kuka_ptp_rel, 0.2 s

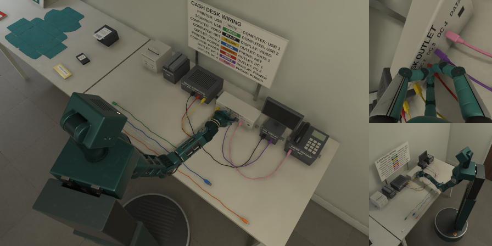R joints 34 22 75 59 -13 122, 637 -324 54, 71 -30 -64, -59 25 -77, 0, tips 0 0 145, 10 6 150, -11 6 150. Torso joints 595. Base. Camera -212 -349 1292, 50 17 -85, 28 -96 -3

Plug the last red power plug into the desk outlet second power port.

PTP_REL {A1 -0.13, A2 0.89, A3 -1.66, A4 2.49, A5 0.43, A6 -2.58}
GRIP(33.6)
SET_thumb({thumb_x 0.0, thumb_y -1.6, thumb_z 0.6})
